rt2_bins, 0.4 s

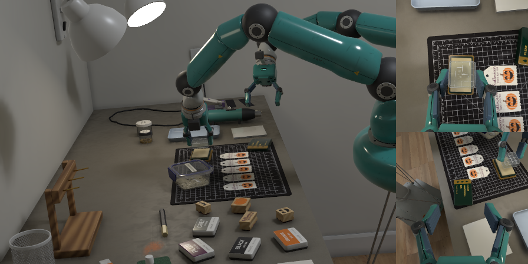R 574 69 868, -36 62 -70, 86 51 0, 81. L 619 311 808, 33 -40 -86, -78 -62 -1, 49. Camera -741 1601 1383, 70 -66 -28, -70 -71 -9

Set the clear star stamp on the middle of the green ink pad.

0 128 128 128 128 128 128 40 127 127 115 128 128 128 138
